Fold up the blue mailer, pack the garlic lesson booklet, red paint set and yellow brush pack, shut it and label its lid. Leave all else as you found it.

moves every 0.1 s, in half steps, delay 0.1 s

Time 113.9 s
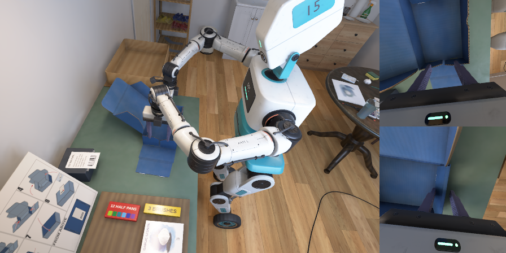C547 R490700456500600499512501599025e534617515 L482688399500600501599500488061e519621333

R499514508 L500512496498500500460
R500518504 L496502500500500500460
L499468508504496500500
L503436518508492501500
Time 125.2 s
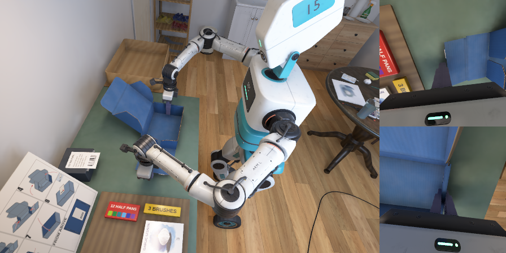C547 R489702457500600500513500599009e534617515 L476704359502599514513486598000e536633306

L505456538534500495500
L506438550538500495500
L509436562538502495500
L509440569538502495500
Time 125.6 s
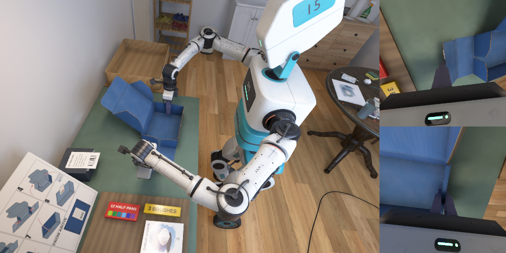C547 R490702458500600501513499599009e534617515 L477695367505593537511462592000e539633304

L509446569536500495500
L506466548524500498500
L504488520
L502498504
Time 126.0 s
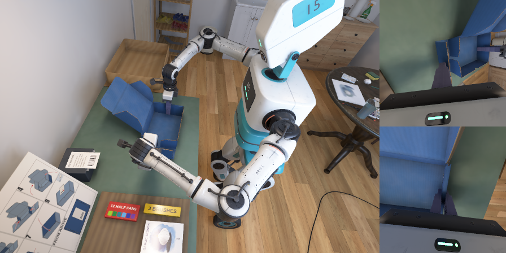C547 R490702457500600500513499599009e534617515 L478686378507583555511445583000e539634304

hold
L500500500502500500540
L500500500502500500540
L500500500500500500540
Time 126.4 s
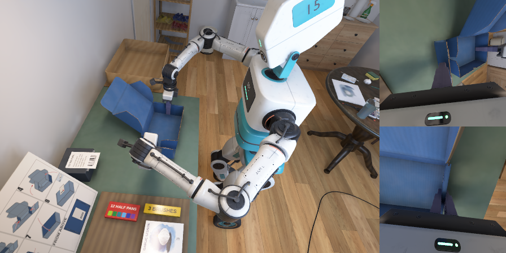C547 R490702457500600500512500599009e534617515 L479685378507583556511444582002e539634304

L500500502500500500540
L500500502500500500521
hold
L503500508
